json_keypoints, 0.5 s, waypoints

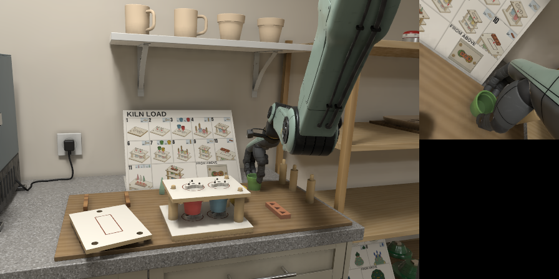R 267 -677 62, -1 0 -100, 49 -87 0, 48, tips 19 21 148, 31 89 150, 8 88 150, -13 49 73. Base. Camera 176 491 426, 21 -96 -20, -97 -22 4
{"arm": {"points": [267.5, -676.5, 182.4, 250.0, -647.2, 62.3, 283.7, -706.7, 62.4], "thumb": [19.4, 21.0, 148.4], "index": [31.0, 88.9, 149.8], "middle": [7.7, 88.0, 149.6], "ring": [-13.5, 49.0, 72.7]}, "base": [0.0, 0.0, 0.000]}

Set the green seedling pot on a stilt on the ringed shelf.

{"arm": {"points": [269.9, -667.2, 220.0, 256.1, -644.4, 100.0, 282.4, -690.9, 100.0], "thumb": [20.5, 32.6, 146.3], "index": [30.6, 82.4, 148.8], "middle": [7.7, 82.5, 148.4], "ring": [-13.5, 50.8, 68.2]}}
